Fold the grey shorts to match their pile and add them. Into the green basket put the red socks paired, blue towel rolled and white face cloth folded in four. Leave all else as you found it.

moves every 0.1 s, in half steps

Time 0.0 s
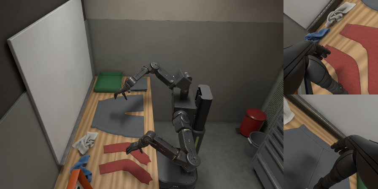C536 R460754581500600500401500511081t513490603i518589604m503590605r489590602l476588586e533705637 L495775457500600500599500488081t513510603i518411604m503410605r489410602l476412586e583755424

R502498502 L502498502
R502494502 L502492502
R502480502e498482498 L502480502e498480500
R502462502e498464500 L502460502e498462500
R504442502e500446500 L502444502e498444500
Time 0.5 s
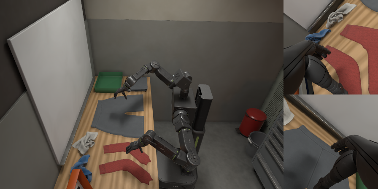C536 R460751581500600500401500511081t513490603i518589604m503590605r489590602l476588586e533702637 L495773457500600500599500488081t513510603i518411604m503410605r489410602l476412586e583752424

R504434502e500442498 L504434502e496440500
R504434502e500444498 L504434502e496442500
R502440502e500446498 L502438500e496444500
R502450502e498450500 L502450500e500448500
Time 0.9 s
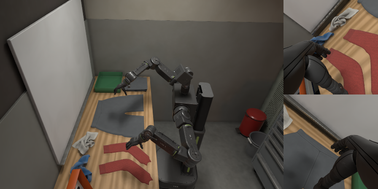C536 R460740581500600500401500511081t513490603i518589604m503590605r489590602l476588586e533692637 L495762457500600500599500488081t513510603i518411604m503410605r489410602l476412586e582742424

R502466502e496458500 L502466502e502456500
hold
hold
hold
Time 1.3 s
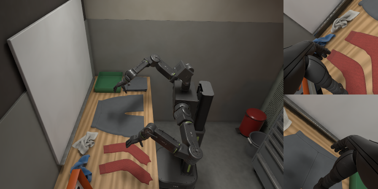C536 R460736581500600500401500511081t513490603i518589604m503590605r489590602l476588586e533687637 L495758457500600500599500488081t513510603i518411604m503410605r489410602l476412586e583737424

hold
hold
hold
B501501496
B502505487
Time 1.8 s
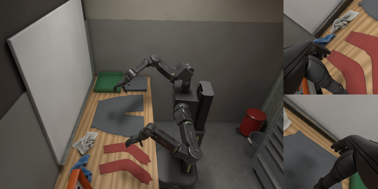C536 R460736582500600500401500512081t513490603i518589604m503590605r489590602l476588586e533687637 L494758458500600500599500488081t513510603i518411604m503410605r489410602l476412586e582737424

B505510473
B508514459
B510518447
B512522438
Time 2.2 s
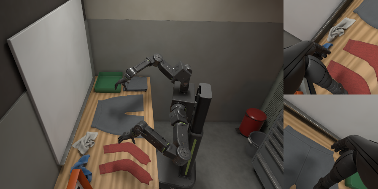C536 R461736593500600500403500524081t513490603i518589604m503590605r489590602l476588586e539687639 L479758466500600500597500475081t513510603i518411604m503410605r489410602l476412586e565737422

B514525430
R504498500 B515526424
B515527421
B516527422
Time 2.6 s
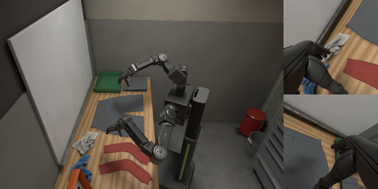C536 R466736613500600500411500545081t513490603i518589604m503590605r489590602l476588586e552687641 L456758485500600500589499455081t513510603i518411604m503410605r489410602l476412586e531737423

B516526425
B514524430
B512521437
B510518447
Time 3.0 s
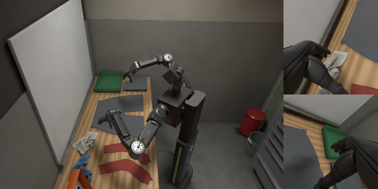C536 R474736630500600500421500561081t513490603i518589604m503590605r489590602l476588586e564687640 L439758506500600499579499438081t513510603i518411604m503410605r489410602l476412586e500737431

B508514459
B505510472
B502505486
hold
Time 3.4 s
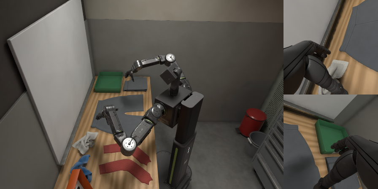C536 R477736636500600500425500567081t513490603i518589604m503590605r489590602l476588586e569687639 L434758515500600499574499433081t513510603i518411604m503410605r489410602l476412586e487737437

hold
hold
hold
hold
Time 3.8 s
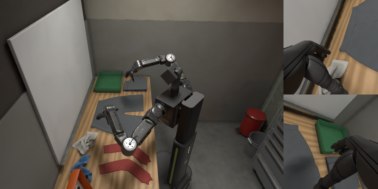C536 R477736635500600500425500567081t513490603i518589604m503590605r489590602l476588586e569687639 L434758514500600499574500433081t513510603i518411604m503410605r489410602l476412586e487737437

hold
hold
R509498478500494500500t500501500i500499500m500499500r500499500l500499500 L500498508t500499500i500501500m500501500r500501500l500501500
R516500453500486500500t500506501i500494501m500493500r500493500l500495503 L491498518t500494501i500506501m500507500r500507500l500505503
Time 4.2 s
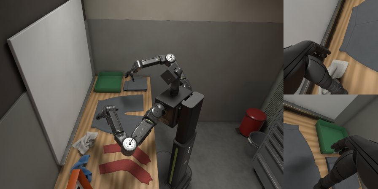C536 R478736634500600500424500565081t513491604i518588605m503589605r489589602l476587586e569687639 L434758515500600499574500433081t513509604i518412605m503411605r489411602l476413586e487737437

R521502421500476500500t500511501i500493501m500488500r500488500l500492504 L483500529t500491501i500507501m500512500r500512500l500508504e469488519
R526504401500468500500t500508501i500493501m500495500r500494500 L479502535t500492501i500507501m500505500r500506500
R528508389500462500500t500505500i500495500m500495500r500495500l500498501e506488494 L476504539500502500500t500494500i500505500m500505500r500505500l500502501
R530512387498462500500t500504500i500498500m500499500l500499501e502488494 L476506541t500495501i500502500m500501500l500501501
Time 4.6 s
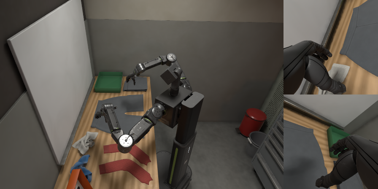C536 R481737618500600501414500551066t513500605i518579606m503580605r490579602l476581590e571686638 L430759521501600499574499433067t513500605i518421605m503420605r490421602l476419590e481734440

R532516389498462500500t500517500i500492501m500494500 L476508541t500483501i500508501m500506500
R530518391498462500500t500504500i500498500m500499500 L476510539t500496500i500502500m500501500
R530520395500460500500t500496500 L476512539t500488499i500507500m500503500
R528524397500460500500i500503499m500501500 L477514537502502502500t500509499i500497499m500499500
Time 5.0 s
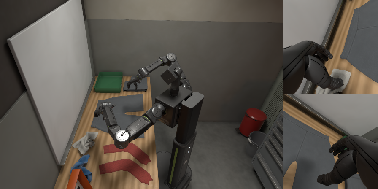C536 R486740599500600501405499530060t513504605i518576606m503578605r490578602l477578591e570684637 L425761528501600499574499432051t513489605i518427606m503424605r490422602l477422591e475729445

R528528401498460500500e476502489 L477516535
R526530401498462500500 L479516535
R526534407498462500500 L479518533
R526536409498462500500e474508493 L481520533e475470531
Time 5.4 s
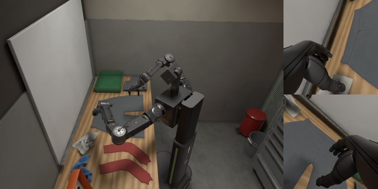C536 R490746583500600501400500508064t513501605i518578605m503578605r490578602l477578591e565684635 L421764533500600500573500432064t513499605i518422605m503423605r490422602l477422591e471725449

R525538413498462500500e463514487 L479524533500502500500
R523540415500462500500e459516484 L479522531
R523542419500462500500e457518484 L481524529
R523544421500462500500 L481526529
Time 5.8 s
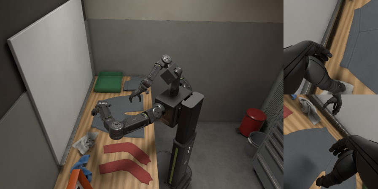C536 R494753569500600501401500486064t513501605i518578605m503578605r490578602l477578591e559687632 L417768539501600499572499431064t513499605i518422605m503423605r490422602l477422591e467719455

R523546425498462500500 L481528527
R521548427498462500500 L483530527
R521550431498462500500 L483532527500502502500e481474537
R521552433500462500500 L483532527e480470541
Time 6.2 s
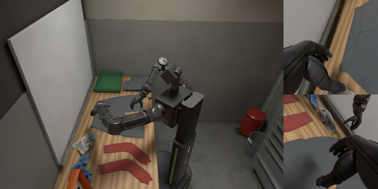C536 R497761556500600500407500464064t513501605i518578605m503578605r490578602l477578591e551691629 L413774544500600499572499431064t513499605i518422605m503423605r490422602l477422591e463715460

R521554435500462500500 L483534525e480468545
R521556437500462500500 L483534523e482474543
R518556441498462500500 L485536523502502500500e482478547
R518558443498462500500 L485536523e482482549
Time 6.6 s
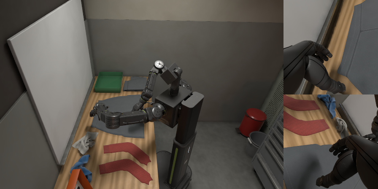C536 R500771546500600500417500444064t513501605i518578605m503578605r490578602l477578591e543697625 L410780548500600500571500430064t513499605i518422605m503423605r490422602l477422591e460711468

R518558447498462500500 L485536521e482486549
R516560449500462500500e461554478 L485538519e482488551
R516562451500464500500e463578487 L487540520e484488553
R516564453500468500500e466602493 L487542520e484488559
